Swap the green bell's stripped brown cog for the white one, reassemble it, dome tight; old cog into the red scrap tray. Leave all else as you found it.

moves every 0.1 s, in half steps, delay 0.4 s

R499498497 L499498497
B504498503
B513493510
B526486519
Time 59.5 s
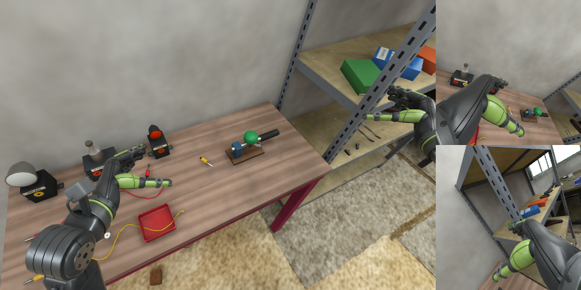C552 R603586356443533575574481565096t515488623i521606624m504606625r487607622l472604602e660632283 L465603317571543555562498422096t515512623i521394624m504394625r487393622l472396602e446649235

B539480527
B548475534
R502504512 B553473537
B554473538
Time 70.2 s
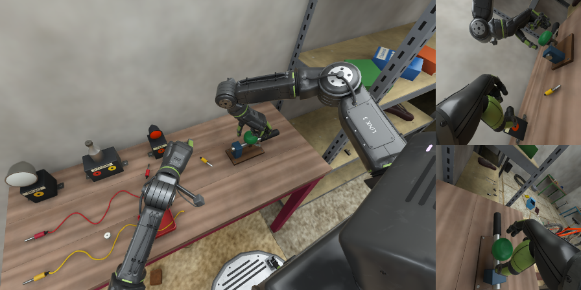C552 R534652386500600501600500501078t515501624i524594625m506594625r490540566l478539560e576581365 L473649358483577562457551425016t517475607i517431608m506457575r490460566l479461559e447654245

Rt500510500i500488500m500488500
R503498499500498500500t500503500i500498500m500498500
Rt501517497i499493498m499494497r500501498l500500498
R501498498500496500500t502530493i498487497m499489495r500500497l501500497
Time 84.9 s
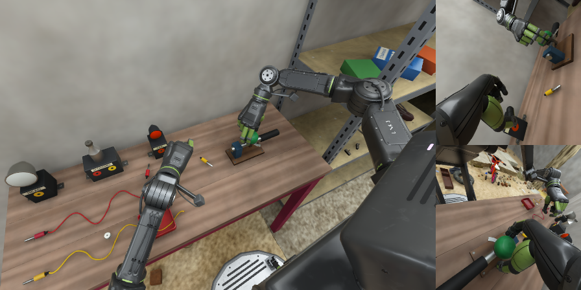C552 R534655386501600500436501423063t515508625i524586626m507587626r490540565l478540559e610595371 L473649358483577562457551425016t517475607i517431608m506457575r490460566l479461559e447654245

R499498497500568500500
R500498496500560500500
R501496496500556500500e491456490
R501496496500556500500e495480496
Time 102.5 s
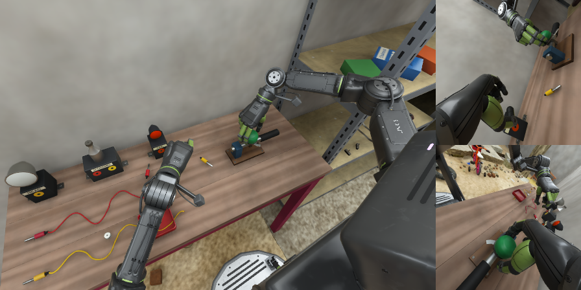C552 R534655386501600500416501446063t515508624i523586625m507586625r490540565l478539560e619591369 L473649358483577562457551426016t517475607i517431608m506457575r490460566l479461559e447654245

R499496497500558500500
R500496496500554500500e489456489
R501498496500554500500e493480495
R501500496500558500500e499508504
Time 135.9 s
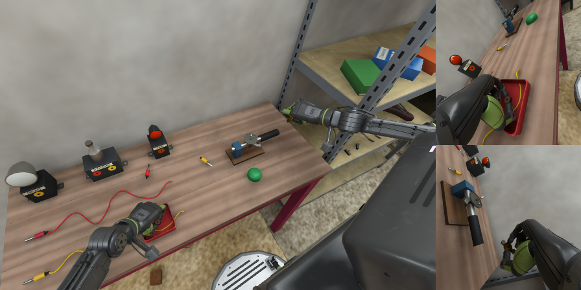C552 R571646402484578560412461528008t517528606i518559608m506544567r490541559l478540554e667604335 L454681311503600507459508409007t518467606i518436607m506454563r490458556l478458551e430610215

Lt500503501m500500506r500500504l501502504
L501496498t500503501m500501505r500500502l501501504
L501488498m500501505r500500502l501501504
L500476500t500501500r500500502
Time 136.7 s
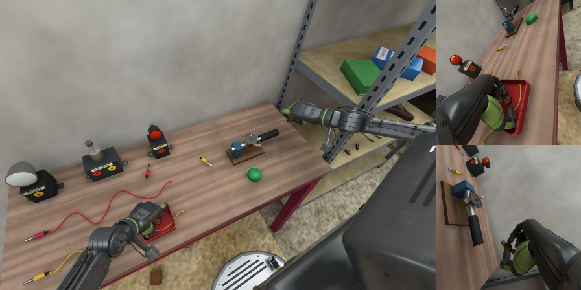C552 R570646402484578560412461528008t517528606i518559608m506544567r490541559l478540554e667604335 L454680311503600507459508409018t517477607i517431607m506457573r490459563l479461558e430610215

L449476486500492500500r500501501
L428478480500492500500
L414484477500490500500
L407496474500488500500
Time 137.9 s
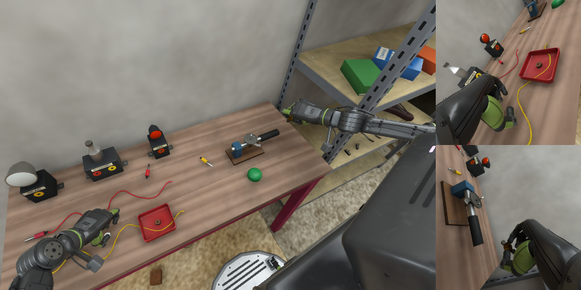C552 R570646401484578560412461528008t517528606i518559608m506544567r490541559l478540554e667604335 L421674302503600508473508404016t517475606i517431607m506457574r490460566l479461559e432607207

hold
hold
L500500500
L499504497
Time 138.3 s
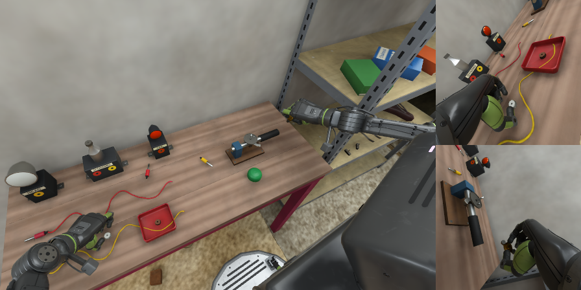C552 R570646401484578560412461528008t517528606i518559608m506544567r490541559l478540554e667604335 L417677301502600507475508403016t517475606i517431607m506457574r490460566l479461559e432607208

L500506496
L500506496
L499508497
L501508498
L501510498
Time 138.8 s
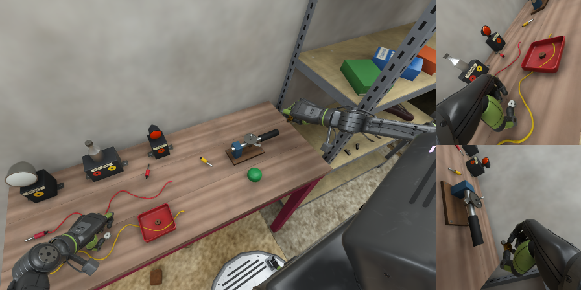C552 R570646401484578560412461528008t517528606i518559608m506544567r490541559l478540554e667604335 L417678301502600507475508403016t517475606i517431607m506457574r490460566l479461559e432608208

L501510498
L500510500
L500508500
L500508500
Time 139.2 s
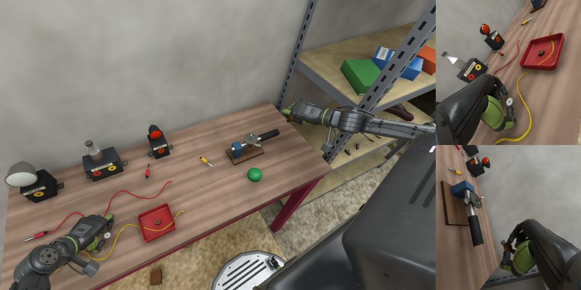C552 R570646401484578560412461528008t517528606i518559608m506544567r490541559l478540554e667604335 L417680300502600508475508403016t517475606i517431607m506457574r490460566l479461559e432608208

L500508500
L502498501
hold
L500498500
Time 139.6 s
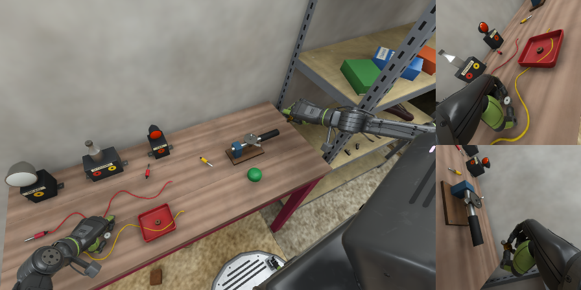C552 R570646401484578560412461528008t517528606i518559608m506544567r490541559l478540554e667604335 L417682300502600507475508403016t517475606i517431607m506457574r490460566l479461559e432609209

hold
hold
hold
L499498502t501496500i501505500
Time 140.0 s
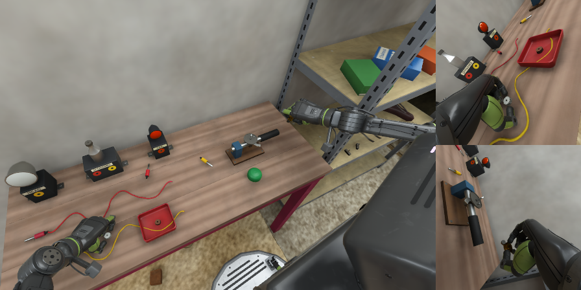C552 R570646401484578560412461528008t517528606i518559608m506544567r490541559l478540554e667604335 L417682300502600507475508403016t517475606i517431607m506457574r490460566l479461559e432609209

hold
L499498502
Lt500498500i500505500
Li500505500
Lt500498500i500505500
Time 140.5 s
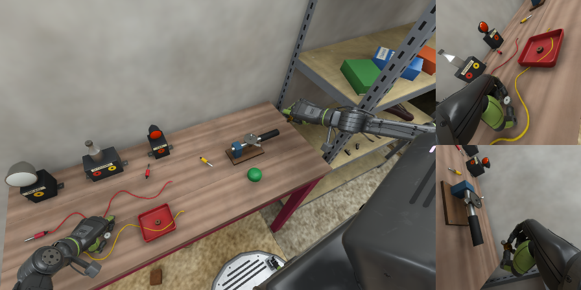C552 R570646401484578560412461528008t517528606i518559608m506544567r490541559l478540554e667604335 L416682301502600507475508403013t517473606i517433608m506457574r490460566l479461559e432609209

Lt500499500i500501500
Lt500499499i500501499
Lt500497498i501504497m500500497r500500497l500499498
Lt500495498i501506497l501500497
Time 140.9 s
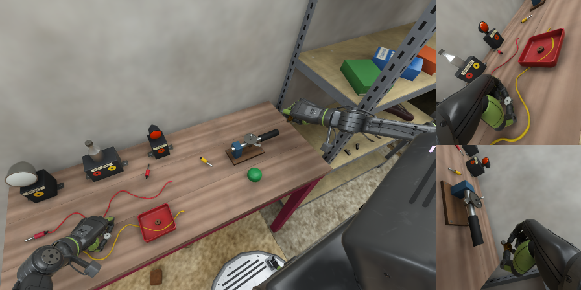C552 R570646401484578560412461528008t517528606i518559608m506544567r490541559l478540554e667604335 L416682301502600507475508403008t517470606i518439608m506457574r490460566l479461559e432609209

Lm500500497r500500497l501499497
Lt500495498i501506498m500500497r500500497l501499497
Li501507498m500500497r500500497
Lm500500497r500500497l500500498
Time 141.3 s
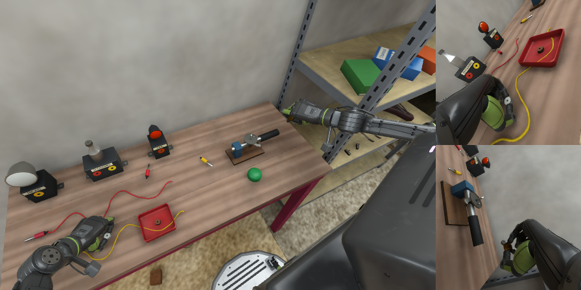C552 R570646401484578560412461528008t517528606i518559608m506544567r490541559l478540554e667604335 L416682301502600507475508403006t518469606i518439607m506457572r490460564l479461557e432609209

Lm500500497r500500497l500500498
hold
L502494501m500500497r500499497l500499498
L504488501502500501500
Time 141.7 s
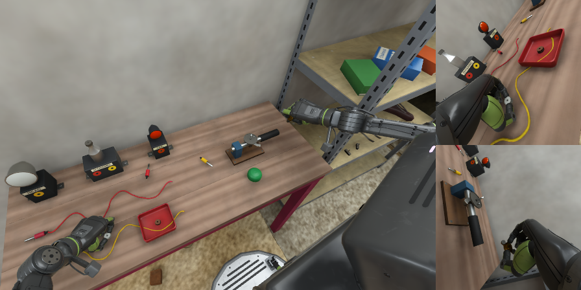C552 R570646401484578560412461528008t517528606i518559608m506544567r490541559l478540554e667604335 L416682301502600507475508403005t518468606i518439608m506457568r490460560l479460554e432609209

L511472504506500507500
L520454510509500510500i501507496m500499498r500499499l500499499
L539438522513502516500
L555430535518502520500
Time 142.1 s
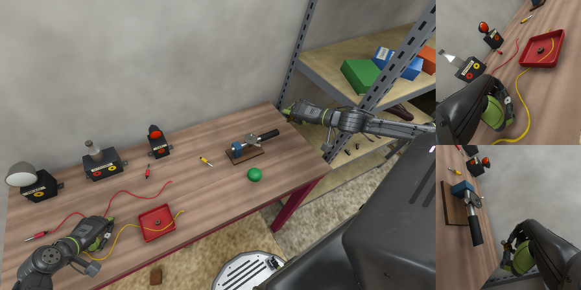C552 R570646401484578560412461528008t517528606i518559608m506544567r490541559l478540554e667604335 L417682301502600508475508403005t518468606i518439608m506457565r490460558l479459552e432609209

L574434546522504520500m500499499r499498499
L585442553525504518500
L592452560526504515500
L595460563526504510500
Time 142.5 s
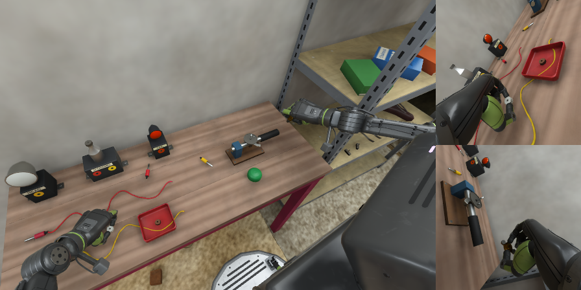C552 R570646401484578560412461528008t517528606i518559608m506544567r490541559l478540554e667604335 L424670306491598517473514405006t518468606i518439608m506456563r490459556l478458551e434605204

L595470563524504505500
L595474563523506502500
L595476565520506499500
L594478567517506496500e486544578
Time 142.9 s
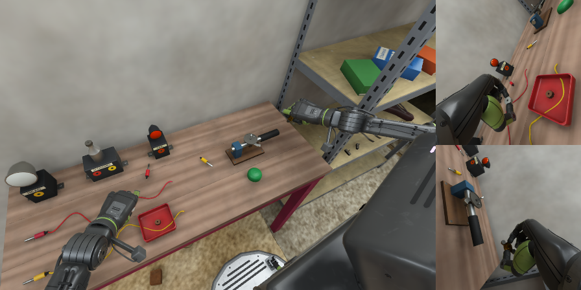C552 R571646401484578560412461528008t517528606i518559608m506544567r490541559l478540554e667604335 L440659317482592534469527409006t518468606i518439608m506455562r490457556l478458551e433605205

L594480567514506493500e493548590
L596482568508508490500e498548598
L596484568504508489500e507544608
L595486570501506487500e515536615
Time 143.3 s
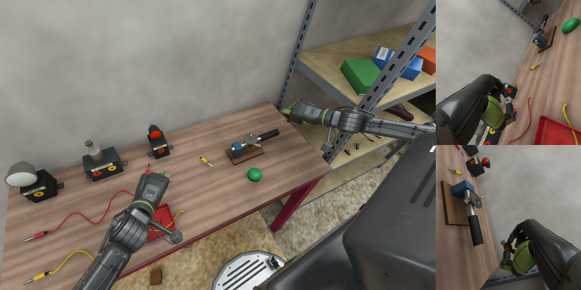C552 R571646401484578560412461528008t517528606i518559608m506544567r490541559l478540554e667604335 L463653333483585549465542416006t518468606i518439608m506455562r490457556l478458551e429615221

L595488570494506487500
L595488570489508489500
L596490568484506492500
L597490570480506492500
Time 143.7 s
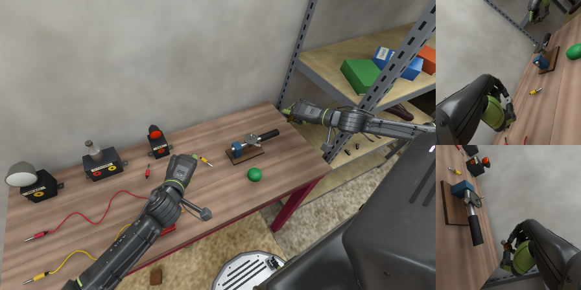C552 R571646402484578560412461528008t517528606i518559608m506544567r490541559l478540554e667604335 L484650348493585553464548420006t518468606i518439608m506455562r490457556l478458551e430624244

L599492571477506493500e562476627
L599494571474506494500
L597498570471504497500
L594504567470504499500
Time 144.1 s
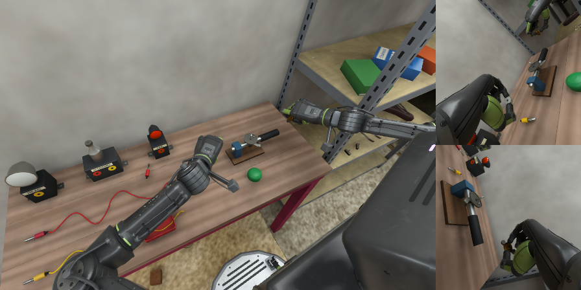C552 R571646402484579560412461528008t517528606i518559608m506544567r490541559l478540554e667604335 L502649362501589545464542417006t518468606i518439608m506455562r490457556l478458551e436626264

L585508562473504502500
L570512551477502504500
L549512534482502502500
L529510520489502500500e542480525
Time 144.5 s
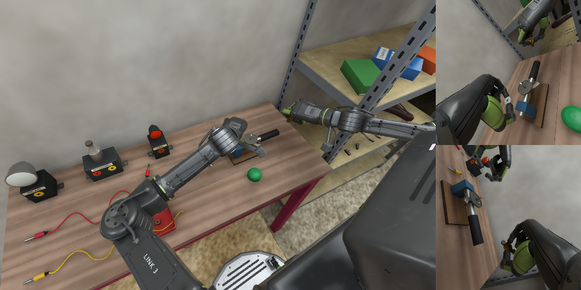C552 R571646402484579560412461528008t517528606i518559608m506544567r490541559l478540554e667604335 L524649377505597525461525411006t518468606i518439608m506455562r490457556l478458551e451620290

L510514508e518480514
L502518501e505492504
L499520497e502504501
L499518497
